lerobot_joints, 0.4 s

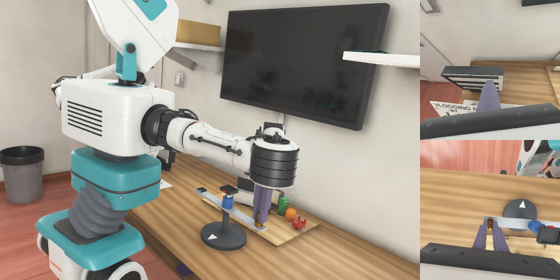R joints 80 106 -81 136 -89 87 -133, 256 -410 146, 1 0 -100, 27 96 0, 15. L joints 81 71 -54 125 -110 89 48, 507 318 330, 67 2 -74, 0 -100 -3, 0. Torso joints 338. Base. Camera -539 -774 600, 78 57 -26, 60 -79 9
{"right_j1.pos": 79.6, "right_j2.pos": 105.8, "right_j3.pos": -80.7, "right_j4.pos": 136.4, "right_j5.pos": -89.0, "right_j6.pos": 87.3, "right_j7.pos": -133.3, "right_grip.pos": 12, "left_j1.pos": 80.9, "left_j2.pos": 70.8, "left_j3.pos": -53.7, "left_j4.pos": 125.0, "left_j5.pos": -110.3, "left_j6.pos": 88.9, "left_j7.pos": 48.4, "left_grip.pos": 0, "t1.pos": 337.9, "forward.pos": 0.0, "left.pos": 0.0, "turn_left.pos": 0.0}

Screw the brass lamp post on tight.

{"right_j1.pos": 78.6, "right_j2.pos": 105.4, "right_j3.pos": -79.8, "right_j4.pos": 135.7, "right_j5.pos": -88.1, "right_j6.pos": 87.2, "right_j7.pos": -80.9, "right_grip.pos": 0, "left_j1.pos": 80.9, "left_j2.pos": 70.8, "left_j3.pos": -53.7, "left_j4.pos": 125.0, "left_j5.pos": -110.3, "left_j6.pos": 88.9, "left_j7.pos": 48.4, "left_grip.pos": 0, "t1.pos": 337.5, "forward.pos": 0.0, "left.pos": -0.1, "turn_left.pos": 0.0}
